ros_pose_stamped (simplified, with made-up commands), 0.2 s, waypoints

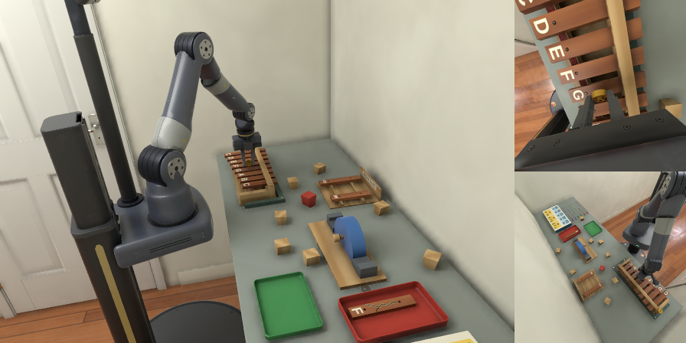R 417 251 91, 1 7 -100, 98 -20 0, 26. Base. Camera -17 -1040 737, 30 84 -45, 92 -38 -9
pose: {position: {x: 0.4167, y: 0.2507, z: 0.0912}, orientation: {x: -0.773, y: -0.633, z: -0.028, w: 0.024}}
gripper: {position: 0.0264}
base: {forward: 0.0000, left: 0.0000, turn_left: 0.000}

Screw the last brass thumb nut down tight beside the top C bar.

pose: {position: {x: 0.4167, y: 0.2505, z: 0.0912}, orientation: {x: -0.768, y: -0.630, z: -0.086, w: 0.074}}
gripper: {position: 0.0193}
base: {forward: -0.0001, left: 0.0001, turn_left: 0.000}
